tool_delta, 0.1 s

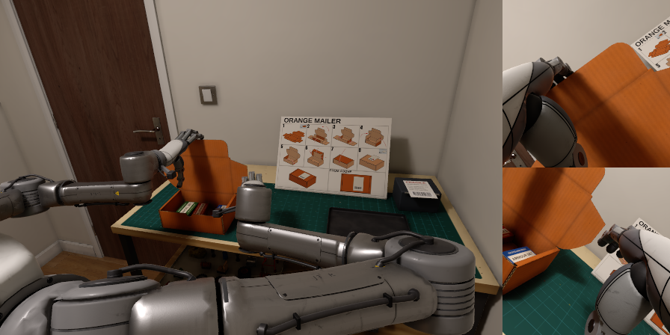R -34 460 719, 0 90 43, 0 -43 90, 104, tips 6 -39 115, 25 143 112, 7 142 112, -11 143 109. L -224 369 893, 28 74 61, -31 67 -67, 104, tips 6 39 115, 25 -142 112, 7 -143 112, -12 -143 108. Base. Camera 1419, -3 41 91, 100 7 0

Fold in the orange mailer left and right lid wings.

R500500500500500500499t500499499i500500500m500500500r500500500 L502514492500500500500t500500501i500500500m500500501r500500500 B500500500
